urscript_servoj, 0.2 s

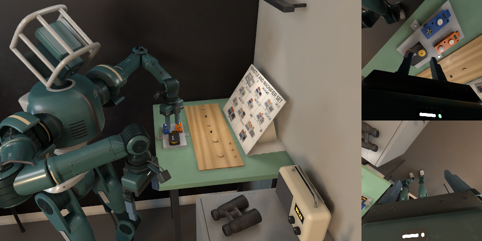R joints 110 43 -95 89 -76 99 -133, 495 -223 260, 0 0 -100, 0 -100 0, 110. L joints 76 100 -86 136 85 -82 -165, 268 379 91, 0 0 -100, 36 93 0, 45. Torso joints 460. Base. Camera 871 -718 904, -38 75 -54, 90 43 -4
servoj([1.9180, 0.7443, -1.6543, 1.5486, -1.3182, 1.7279, -2.3276]) # right
rq_move(0) # right
servoj([1.3268, 1.7437, -1.4969, 2.3682, 1.4796, -1.4277, -2.8756]) # left
rq_move(151) # left
set_torso([0.460])
set_base([0.000, 0.000, 0.0000])

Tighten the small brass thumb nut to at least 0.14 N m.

servoj([1.9196, 0.7437, -1.6535, 1.5474, -1.3172, 1.7297, -2.3279]) # right
servoj([1.4363, 1.7511, -1.4342, 2.3751, 1.5912, -1.5605, -2.8835]) # left
set_torso([0.459])
set_base([0.000, 0.000, 0.0002])
